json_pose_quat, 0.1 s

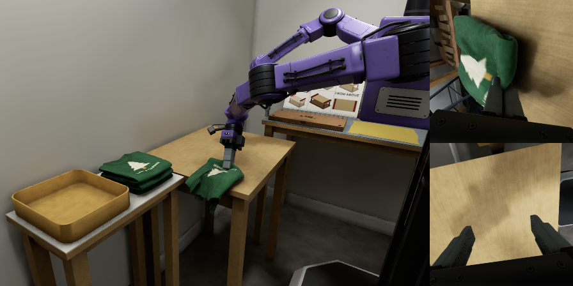R 550 -230 871, 0 0 -100, -100 0 0, 94. L 504 140 748, -16 57 -81, -8 -82 -56, 7. Base. Camera 127 920 1149, 46 -82 -34, -87 -50 4
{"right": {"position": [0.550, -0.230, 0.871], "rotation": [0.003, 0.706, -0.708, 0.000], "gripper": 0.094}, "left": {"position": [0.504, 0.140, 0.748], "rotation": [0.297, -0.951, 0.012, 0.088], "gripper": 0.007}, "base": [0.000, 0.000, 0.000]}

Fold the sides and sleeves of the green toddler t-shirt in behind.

{"left": {"position": [0.503, 0.121, 0.748], "rotation": [0.306, -0.948, 0.011, 0.087], "gripper": 0.011}}
